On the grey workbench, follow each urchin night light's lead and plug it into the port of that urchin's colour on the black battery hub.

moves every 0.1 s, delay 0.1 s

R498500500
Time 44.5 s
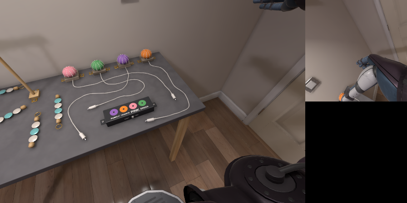C550 R553519342437531571577510563081t513490603i518589604m503590605r489590602l476588586e609530257 E476550

R499498500
R499495500e500496499
R499490500e500491499
R498486500e500486500
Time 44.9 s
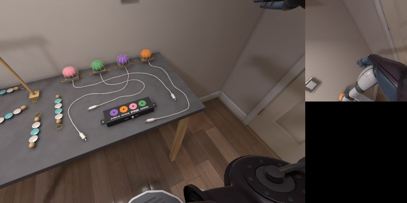C550 R553519342437531571577510563081t513490603i518589604m503590605r489590602l476588586e609530257 E476550

R498482500e500482500
R498478500e500479500
R498474500e500477501
R498474500e500477501
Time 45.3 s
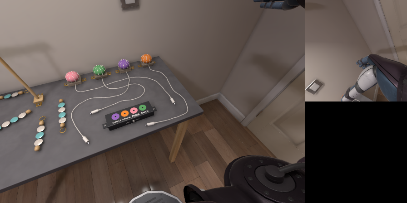C550 R553519342437531571577510563081t513490603i518589604m503590605r489590602l476588586e609531257 E476550

R499475501e500477500
R499476501e500477500
R498477500e500478499
R498479500e500480499
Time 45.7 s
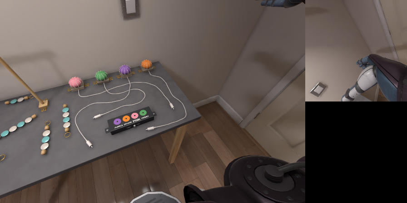C550 R553518343437531571577511563081t513490603i518589604m503590605r489590602l476588586e609530257 E476550

R498481500e500482500
R498481500e501482500
R498479500e501480500
R498477500e500478499
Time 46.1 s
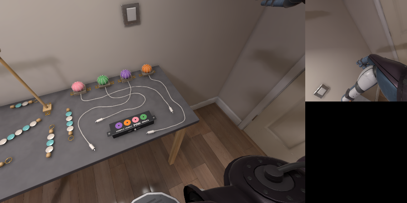C550 R553518342437531571577510563081t513490603i518589604m503590605r489590602l476588586e609530257 E476550

R498479500e500480499
R499480500e500481499
R499480500e501481499
R498477500e500479500
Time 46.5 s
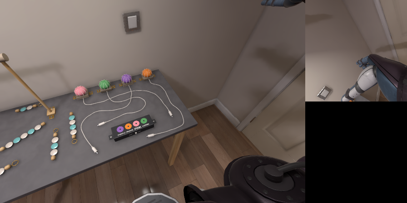C550 R553518342437531571577511563081t513490603i518589604m503590605r489590602l476588586e609530257 E476550

R498479500e500480500
R498479500e500480500
R498479500e500480500
R498479500e500480500
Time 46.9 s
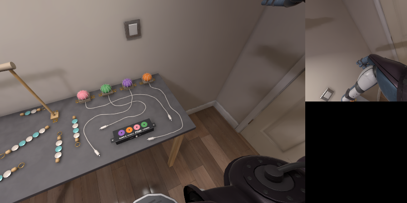C550 R553517342437531571577510563081t513490603i518589604m503590605r489590602l476588586e609530257 E476550

R498481501e500481499
R498482501e500482499
R499483500e501483499
R499479500e501481500
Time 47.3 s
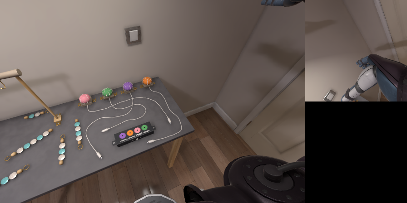C550 R552518343437531571577510563081t513490603i518589604m503590605r489590602l476588586e609529257 E476550

R498478500e501479500
R498481500e501479499
R498486500e501483498
R498490500e500488498
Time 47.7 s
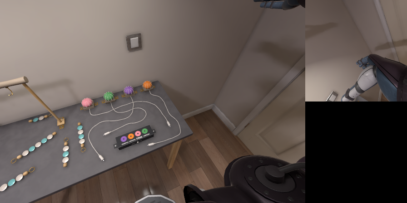C550 R553519342437531571577510563081t513490603i518589604m503590605r489590602l476588586e609531257 E476550

hold
hold
hold
B505498505
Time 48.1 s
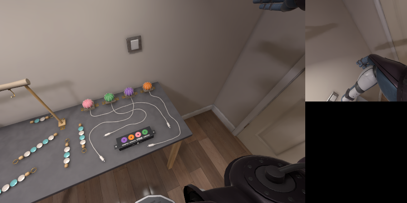C550 R553519342437531571577510563081t513490603i518589604m503590605r489590602l476588586e609529257 E476550

B516493516
B531488529
B543484540
B551481547
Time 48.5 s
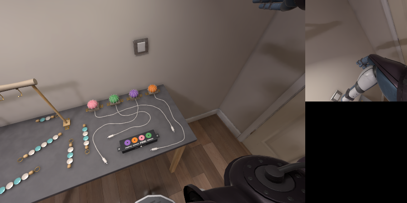C550 R553519343437530572577510563081t513490603i518589604m503590605r489590602l476588586e609530256 E476550

B553480550
B550481547
B543484540
B530488529
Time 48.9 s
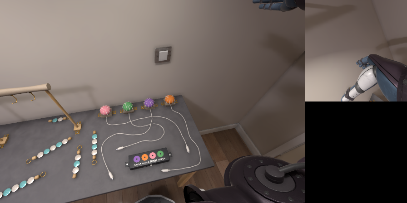C551 R552520342437531571577511563081t513490603i518589604m503590605r489590602l476588586e610529251 E476550

B516494515
hold
hold
hold
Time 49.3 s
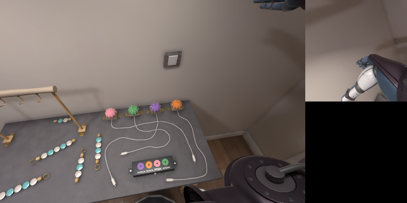C550 R552519342437531571577510563081t513490603i518589604m503590605r489590602l476588586e609529255 E476550

hold
hold
hold
hold
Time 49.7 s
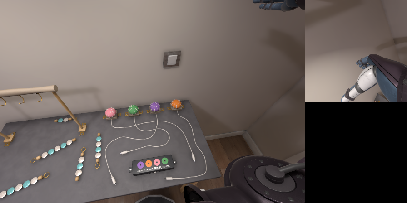C550 R553519342437531571577511563081t513490603i518589604m503590605r489590602l476588586e609529256 E476550

hold
E500503
E501517
E501537
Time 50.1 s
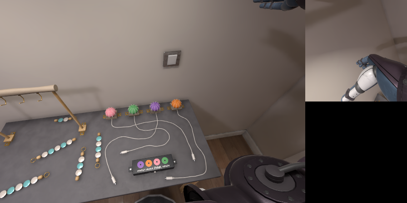C551 R552519342437531571577510563081t513490603i518589604m503590605r489590602l476588586e609529257 E476551

E502548
E501540
hold
hold
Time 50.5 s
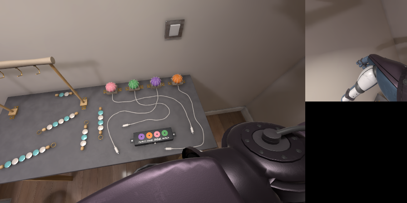C561 R553516344438531572577510563081t513490603i518589604m503590605r489590602l476588586e609526258 E476560

hold
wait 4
Rm500497500
Ri498500500m500480498r500487501l500496502
Ri496500500m501457483r500463494l502476506
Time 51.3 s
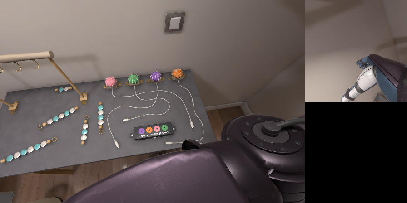C562 R553516345438531572577510563081t513490603i518589604m503588605r489590602l476588586e609526259 E476562

Ri495500500m502453463r502447471l505451493
Rm501470463r502458456l506450469
Rm501489477r502482463l504471462
Rr501497482l501493471
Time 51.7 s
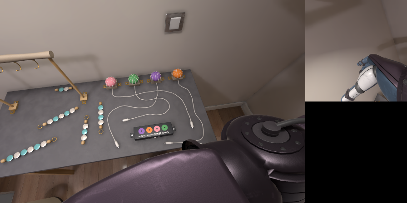C562 R553516345438531572577510563061t513490603i513588604m505538569r491534568l482534571e609526259 E476562

Rm500499495l500500490
Rm500499496r500500496l501500495
R498499502l500500498
R496497505502498499500r500500498
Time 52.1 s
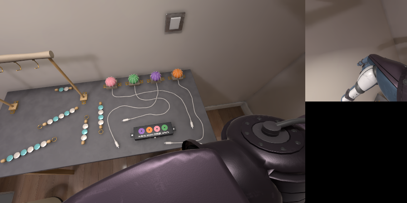C562 R553515345438531572577510563060t513489603i513587604m505537563r492534557l482532551e609526259 E476562

R493494511506495499500r500500499e500502506
R490491518509493498500e500501509
R487490523511491496500e499502514
R485489527514489495500e499505518
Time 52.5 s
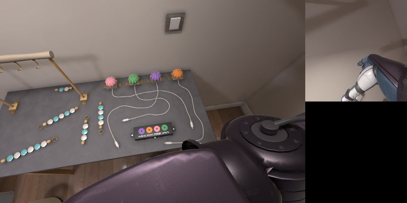C562 R551513350433526569572503569060t513489603i512587604m505536563r492534556l482533550e609526262 E476562

R482490529517486493500e499507521
R480495530519484490500e498509523
R478502530520482487500e497512526
R476513528520481485500e496514527
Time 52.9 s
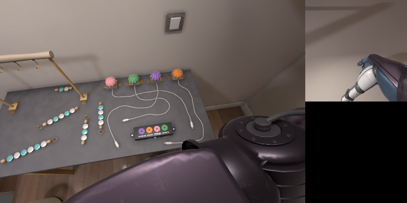C562 R543509362422519559555476580060t513489603i512587604m505536562r492534556l482533550e608528271 E476562

R474525524520479482500e496518527
R472541518519477478500e495522527
R473560512517475475500
R477583507515474470500
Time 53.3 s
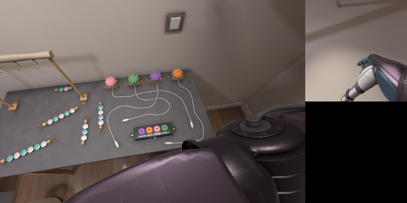C562 R532523371413529539517443580060t513489603i512587604m505536562r492534556l482533550e606535282 E476562

R483608500513474465500
R491627489510472462500
R501634475505469463500
R512636460501467464500
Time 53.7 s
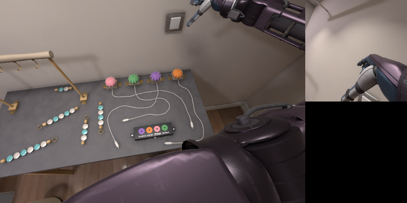C562 R527571368426566514455437563060t513489603i512587604m505536562r492534556l482533550e603549291 E476562

R522630447497466467500
R530619437494466470500e494535499
R536601432491467474500e495532496
R539583433488470478500e495527495
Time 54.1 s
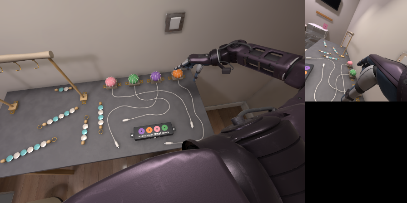C562 R539626344464591482410470530060t513489603i512587604m505536562r492534556l482533550e601565293 E476562

R537564438488473482500e495523495
R533548446488478486500e496519494
R527534457490483489500e497515495
R519521471493488493500e498510496
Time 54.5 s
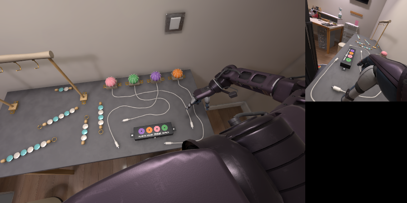C562 R556652318496591459400495498060t513489603i512587604m505536562r492534556l482533550e599575290 E476562

R510510484497493496500e499505498
R503503494
hold
hold
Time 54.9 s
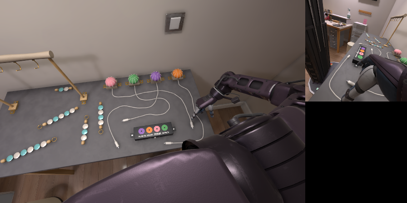C562 R560656312505589455401500489060t513489603i512587604m505536562r492534556l482533550e598578289 E476562

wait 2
R498499500
R497499500
R498499500
hold
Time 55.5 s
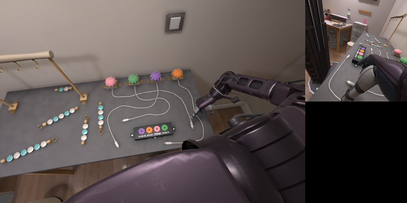C562 R560656312505589455401500489060t513489603i512587604m505536562r492534556l482533550e598577289 E476562

hold
R499509500t500506502i500494501
R499519500t500510498i500488494
R499525500t500511496i500488491
R499526499t500512490i501492488
